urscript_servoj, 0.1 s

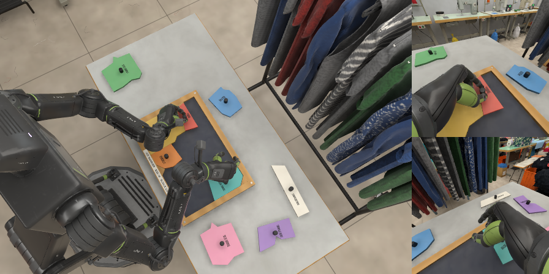R joints 8 26 -9 127 -2 -86 92, 496 -281 112, 57 31 -76, 47 -88 0, 17, tips 15 24 125, 15 69 126, 7 43 74, -10 40 66, -22 39 60. L joints 41 -1 -72 90 -13 -109 140, 495 -35 40, 55 -22 -81, -40 -92 -2, 4, tips 16 -33 125, 16 -59 126, 7 -44 66, -10 -42 58, -22 -41 53. Torso joints 416. Base. Camera 212 -477 1336, 21 24 -95, 74 -67 0
servoj([0.1401, 0.4535, -0.1484, 2.2098, -0.0420, -1.5020, 1.6042]) # right
rq_move(210) # right
set_thumb([0.015, 0.024, 0.125]) # right
set_index([0.015, 0.069, 0.126]) # right
set_middle([0.007, 0.043, 0.074]) # right
set_ring([-0.010, 0.040, 0.066]) # right
set_little([-0.022, 0.039, 0.060]) # right
servoj([0.7197, -0.0089, -1.2540, 1.5717, -0.2271, -1.9106, 2.4359]) # left
rq_move(245) # left
set_thumb([0.016, -0.033, 0.125]) # left
set_index([0.016, -0.059, 0.126]) # left
set_middle([0.007, -0.044, 0.066]) # left
set_ring([-0.010, -0.042, 0.058]) # left
set_little([-0.022, -0.041, 0.053]) # left
set_torso([0.416])
set_base([0.000, 0.000, 0.0000])

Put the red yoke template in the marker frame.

rq_move(209) # right
set_thumb([0.016, 0.024, 0.125]) # right
set_ring([-0.010, 0.040, 0.065]) # right
set_little([-0.021, 0.039, 0.059]) # right
servoj([0.7134, -0.0061, -1.2559, 1.5666, -0.2310, -1.9036, 2.4401]) # left
rq_move(255) # left
set_thumb([0.017, -0.041, 0.123]) # left
set_index([0.017, -0.051, 0.124]) # left
set_ring([-0.010, -0.041, 0.059]) # left
set_little([-0.020, -0.040, 0.053]) # left
set_base([0.000, 0.000, 0.0002])
